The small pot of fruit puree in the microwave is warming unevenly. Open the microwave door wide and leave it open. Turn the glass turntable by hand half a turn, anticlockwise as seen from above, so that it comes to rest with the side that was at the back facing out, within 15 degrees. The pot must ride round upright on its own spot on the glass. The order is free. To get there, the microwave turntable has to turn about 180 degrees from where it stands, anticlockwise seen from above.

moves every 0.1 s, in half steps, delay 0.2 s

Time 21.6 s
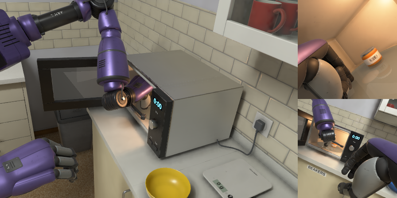C529 R436661407526580555573447544029t526554717i536609719m507610719r479610713l452614691e347631239 L523671552537574556457567440000t537423640i530413719m510424630r483430616l461432605e444554566

L470502478496510505500i499498501e505494485
L468500468496512505500i500501500e507494481
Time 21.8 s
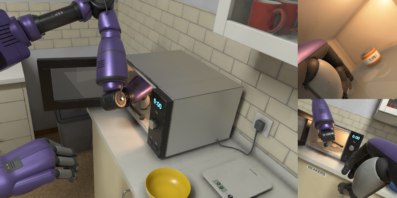C529 R436661407525580555573447544029t526554717i536609719m507610719r479610713l452614691e347631239 L522672550538574555456567440000t537423640i529410720m510424630r483430616l461432605e445554566

L470500460497512507500i501506498
L479500454497512507500i501509497
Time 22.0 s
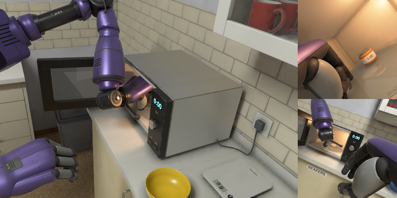C529 R436661407525580555573447544029t526554717i536609719m507610719r479610713l452614691e347631239 L519672547539576553452565441000t537423640i528405721m510424630r483430616l461432605e444553566

L487500452496514505500i502510497
L495500449496514505500i502512496
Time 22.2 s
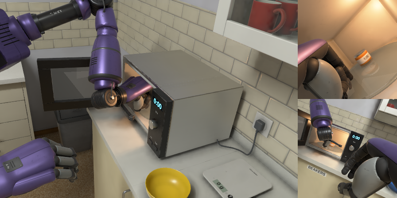C529 R436661407525580555573447544029t526554717i536609719m507610719r479610713l452614691e347630239 L516672543540577550448564443000t537423640i529407721m510424630r483430616l461432605e444551566

L505502450496514505500i502513496
L513504452497514507500i502512496
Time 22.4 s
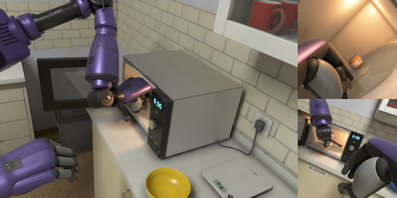C529 R436661407525580555573447544029t526554717i536609719m507610719r479610713l452614691e347630239 L516671537542577548445563445000t537423640i529410720m510424630r483430616l461432605e444551564

L519504455496514505500i502513496
L528504462496514505500i502513495
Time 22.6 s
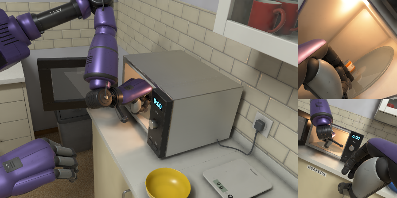C529 R436661407526580555573447544029t526554717i536609719m507610719r479610713l452614691e347630239 L517671531543578545442562448000t537423640i530413719m510424630r483430616l461432605e444550563

L534506467498514504500i502514495e510516494
L540506473497516502500e508530509
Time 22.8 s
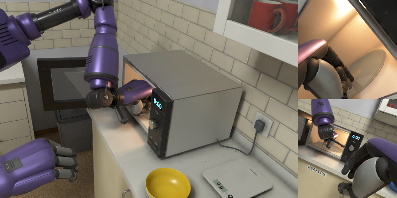C529 R436661407526580555573447544029t526554717i536609719m507610719r479610713l452614691e347630239 L520671526544579543438561450000t537423640i530415718m510424630r483430616l461432605e445549561

L544508480496516500500i502513495e507532515
L546508491496516500500i502511495e504520510
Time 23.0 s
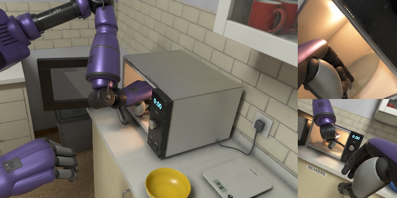C529 R436661407526580555573447544029t526554717i536609719m507610719r479610713l452614691e347631239 L524671523545580541435560453000t537423640i530417718m510424630r483430616l461432605e445549560

L548508498496516500500i502509496e501512506
L549510507496516498500
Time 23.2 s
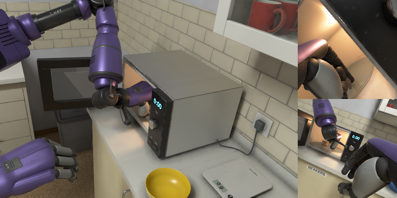C529 R436661407526580555572447544029t526554717i536609719m507610719r479610713l452614691e347631239 L529671521546580538433560456000t537423640i530419717m510424630r483430616l461432605e445551563

L547510516496516498500
L541512521496514498500i501508497
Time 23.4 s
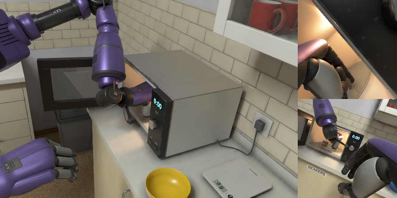C529 R436661407526580555573447544029t526554717i536609719m507610719r479610713l452614691e347631239 L535670521548580536431560459000t537423640i531420716m510424630r483430616l461432605e444550564

L533512522497512499500i501509496
L522512520499510498500i501509496
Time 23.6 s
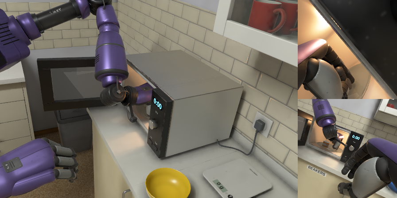C529 R436661407526580555573447544029t526554717i536609719m507610719r479610713l452614691e347631239 L540670522550580533429560462000t537423640i531421716m510424630r483430616l461432605e442550567

L512512516
L505514509i501507497
